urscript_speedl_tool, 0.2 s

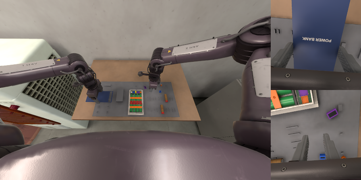R 115 562 361, 0 100 0, 10 0 100, 28. L -249 557 297, 0 100 0, 2 0 100, 87. Base. Head 0 58. Camera 625, 0 85 53, 100 0 0

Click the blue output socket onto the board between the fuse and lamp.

speedl(in_tool([-0.211, 0.032, 0.002, 0.00, 0.01, 0.13]), a=5) # right
rq_move(190) # right
speedl(in_tool([0.000, -0.002, -0.001, 0.00, 0.00, 0.00]), a=5) # left
rq_move(61) # left
set_base([0.000, 0.000, 0.00])
set_head([0.00, 0.00])
